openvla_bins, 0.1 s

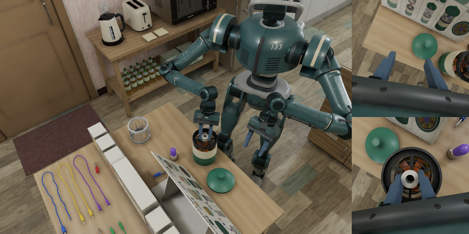R 134 90 1254, -3 91 41, -97 -13 20, 30. L 307 125 1085, -27 86 43, -72 -48 50, 57. Base. Camera 1944, -6 -68 -73

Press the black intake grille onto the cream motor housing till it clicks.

128 130 130 128 128 128 49 128 128 128 128 128 128 132 128 128 128
